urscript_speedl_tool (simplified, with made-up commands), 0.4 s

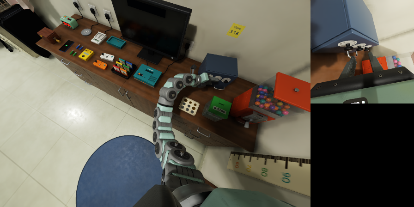R 392 600 394, 91 38 19, 40 -91 -9, 39. Base. Camera 742, 0 93 36, 100 0 0

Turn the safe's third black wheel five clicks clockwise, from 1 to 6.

speedl(in_tool([-0.020, -0.019, 0.066, -0.64, -0.07, -0.27]), a=5)
rq_move(164)
set_base([0.000, 0.000, 0.000])
